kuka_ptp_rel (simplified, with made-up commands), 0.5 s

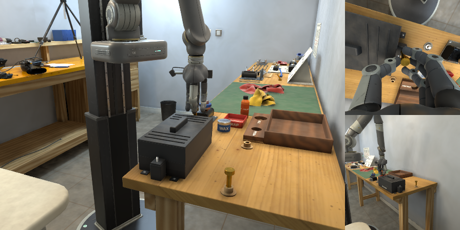R joints 8 36 27 141 -71 19 -48, 371 106 133, 0 1 -100, -56 83 1, 19, tips 0 -15 174, 30 8 175, 0 27 179, -30 9 175. Torso joints 983. Base. Camera 1079 -689 440, -69 66 -30, 69 72 0

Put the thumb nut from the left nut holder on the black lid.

PTP_REL {A1 -9.50, A2 -1.99, A3 -9.92, A4 0.09, A5 13.81, A6 -5.93, A7 48.34}
GRIP(4.8)
SET_thumb({thumb_x 0.0, thumb_y -7.0, thumb_z 2.0})
SET_index({index_x 0.0, index_y 4.8, index_z 1.6})
SET_middle({middle_x 0.0, middle_y 3.9, middle_z 1.7})
SET_ring({ring_x 0.0, ring_y 4.8, ring_z 1.6})
